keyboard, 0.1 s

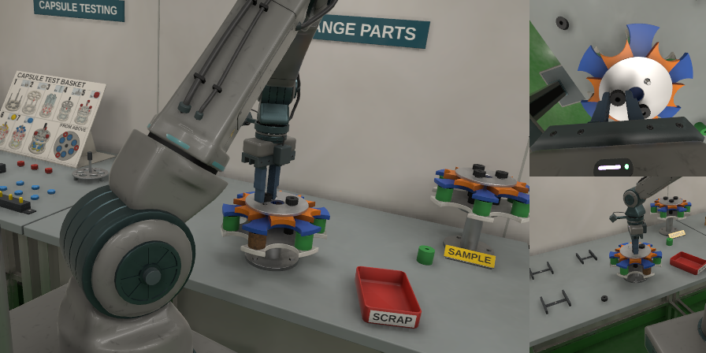R 28 321 887, 0 100 0, 69 0 72, 26. Base. Camera 476, 3 30 95, 100 -8 0

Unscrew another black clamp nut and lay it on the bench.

> r1 q13 x26
